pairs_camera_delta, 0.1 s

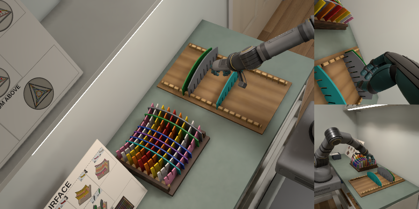R 237 -115 1587, 18 26 95, -94 -24 25, 13, tips 12 26 104, 18 51 105, 4 52 105. Base. Camera 1453, -14 -55 -83

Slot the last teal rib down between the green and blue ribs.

position x=+31 y=-16 z=+25 rotation rx=+0.8 ry=+5.3 rz=+7.9 grip=-1 thumb thumb_x=+0 thumb_y=+0 thumb_z=+0 index index_x=+0 index_y=-1 index_z=+0 | base forward=+0 left=+0 turn_left=+0.0
